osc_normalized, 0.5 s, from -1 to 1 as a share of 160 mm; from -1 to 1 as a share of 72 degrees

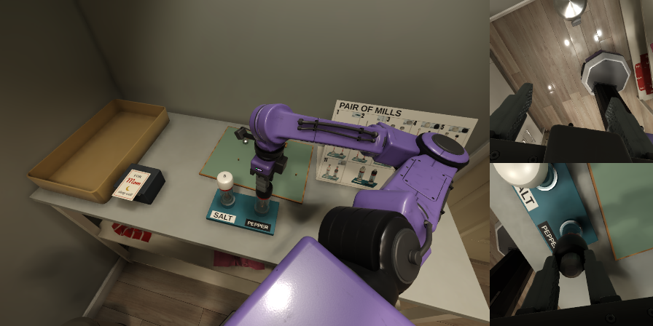R 324 -336 186, 0 0 -100, 30 -96 0, 33. L 364 434 458, 0 0 -100, 0 -100 0, 94. Base. Head -43 50. Camera 107 -53 680, 47 -45 -76, -69 -73 0

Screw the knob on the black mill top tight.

[0.000, -0.001, 0.000, -0.001, 0.000, -0.026, 0.70, 0.000, 0.000, 0.000, 0.000, 0.000, 0.000, -1.00, 0.000, 0.000, 0.000, 0.000, 0.000]
